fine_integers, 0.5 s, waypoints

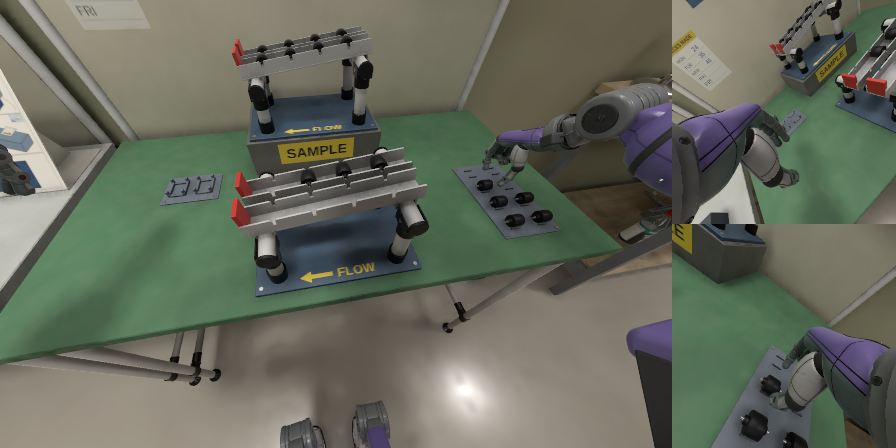R 518 -482 919, 0 0 -100, 100 -1 0, 28, tips 15 17 124, 15 76 125, 6 44 74, -10 40 66. L 409 330 1097, 0 0 -100, -96 29 0, 46, tips 15 -16 124, 24 -77 125, 7 -77 126, -10 -40 66. Base. Head -11 52. Camera 168 -15 1278, 60 -12 -79, -20 -98 0
51847,-48175,91902,22310,22113,-56,2768,1466,1725,12429,1509,7607,12525,639,4378,7406,-1005,3994,6557,40902,32970,109711,18699,-25218,63,4553,1483,-1629,12450,2386,-7661,12538,661,-7704,12552,-986,-4003,6595,0,0,0,-1992,9129

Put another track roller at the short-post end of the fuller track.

51788,-48168,88767,22400,22015,-67,1478,1480,2668,12430,1516,6798,12528,633,4392,7386,-1007,3993,6566,40908,32968,109707,18697,-25218,62,4587,1474,-1655,12448,2381,-7596,12538,660,-7636,12549,-986,-4006,6580,-5,-2,1,-2009,9129
